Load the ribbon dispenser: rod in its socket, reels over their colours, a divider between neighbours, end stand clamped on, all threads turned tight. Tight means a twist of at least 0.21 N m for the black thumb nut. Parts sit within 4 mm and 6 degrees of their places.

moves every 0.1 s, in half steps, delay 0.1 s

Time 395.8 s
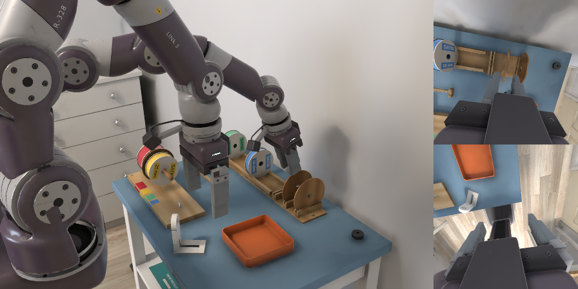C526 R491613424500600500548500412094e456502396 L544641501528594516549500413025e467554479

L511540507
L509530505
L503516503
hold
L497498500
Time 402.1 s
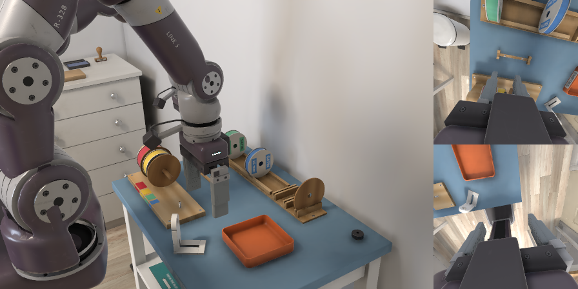C526 R491613424500600499548500412094e456502396 L481634545512599507549500413036e438529507

L566514580510500484507
L565512579510500484500
L561512574509500485503
L551510562507500486500
L537506545507500489500
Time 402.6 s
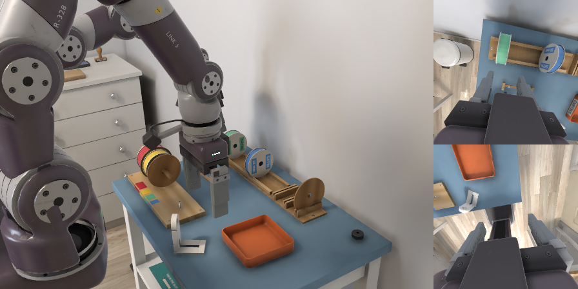C526 R491613424500600499548500412094e456502396 L498638566524596513549500413053e443545516

L519502526
hold
hold
hold
hold
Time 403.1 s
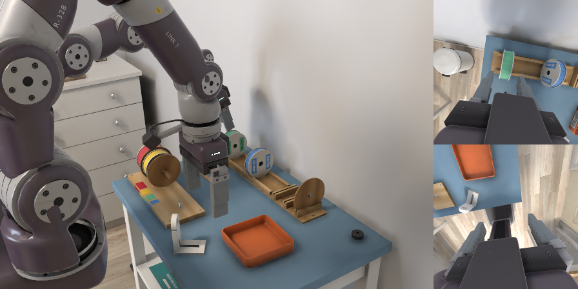C526 R491613424500600499548500412094e456502396 L503639572528595516549500413053e444552518

hold
hold
L503512500502500499500
L508526504502500499497
L511538504
L512542505
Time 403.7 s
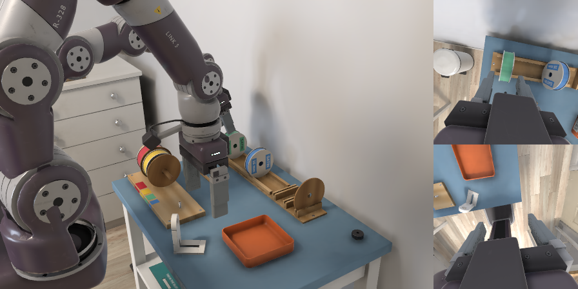C526 R491613424500600499548500412094e456502396 L504642573529594516549500413050e445554519

L511540504
L510532502
L506516501
hold
L499498498
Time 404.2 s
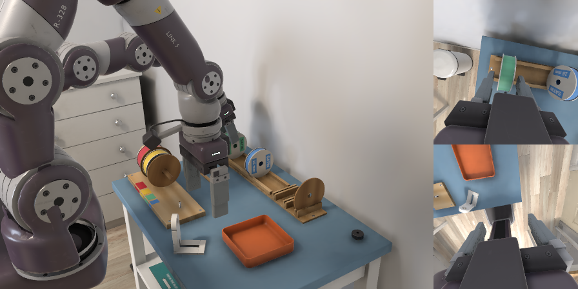C526 R491613424500600499548500412094e456502396 L507651574529594516549500413050e447564520

L499498498500500500460
L499498498500500500460
L499496498500500500471
hold
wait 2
L493478495
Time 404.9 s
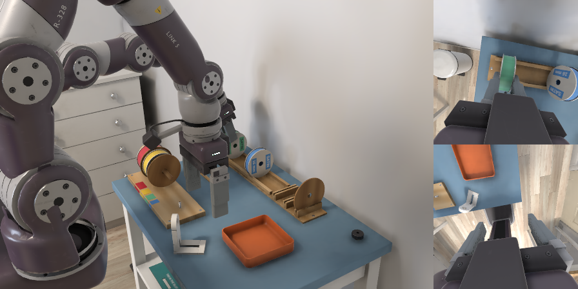C526 R491613424499600499548500412094e456502396 L507651574529594516549500413028e447565520

L483460488
L456446474497500505500
L432448458491500515500
L425458435490500519500
L433476413490500519500
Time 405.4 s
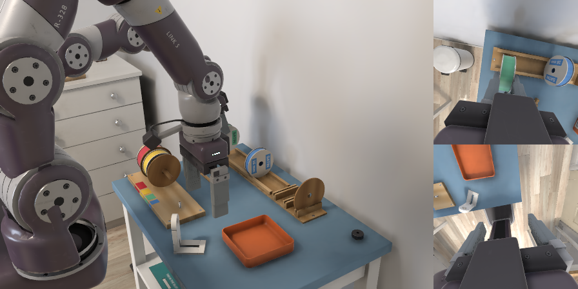C526 R491613424499600499548500412094e456502396 L499642570525596515549500413028e444550518

L453488396491500515500
L473496385493500511500
L483500382494500508500
L486502382494500508500
L484500383494502508500
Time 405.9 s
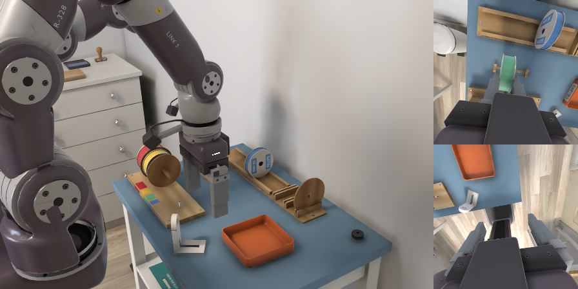C526 R491613424499600499548500412094e456502396 L488639541514599509549500413028e442532503

L483500382495502507500
L476502383495500507500
Re500502500 L464504387495500509500e506472451
L445506402493500511500
L430510418492500512500
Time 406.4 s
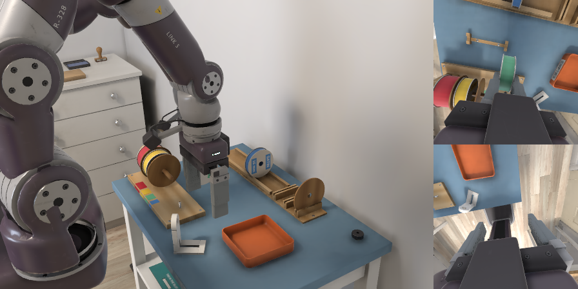C526 R491613424499600499548500412094e456502396 L483640515509599506549501413028e443526492

L433510441493500511500
L448506462495500509500
L472502479
hold
L497500497
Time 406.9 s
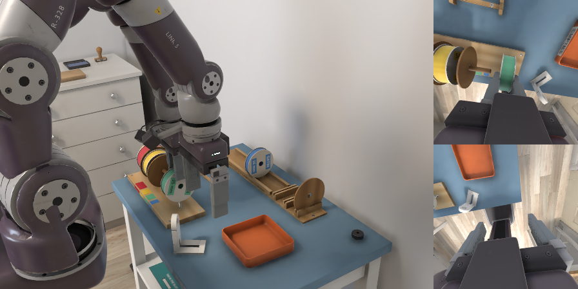C526 R491613424499600499548500412094e456502396 L470642501501600501548500413028e441523487

hold
L497498500
hold
hold
hold
L490498510
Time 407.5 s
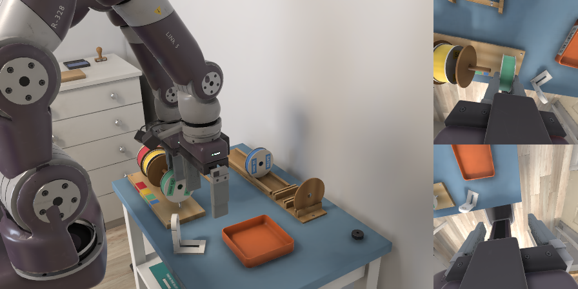C526 R491613424499600499548500412094e456502396 L470642501501600501549500413028e441523487

L484498521
L482498525
L485498523500500500500
L488498520
L487498521
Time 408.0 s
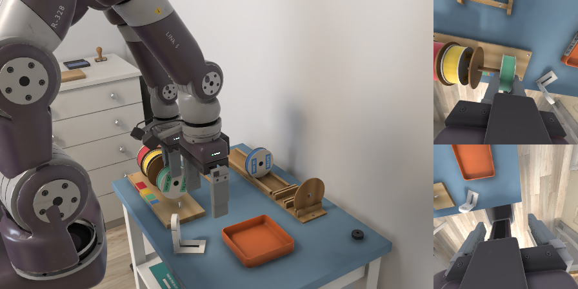C526 R491613424499600499548500412094e456502396 L467642507501600500548500412028e439522491

L480498532
L473498543
L475498542
L481498531500500500510
L490498516500500500504
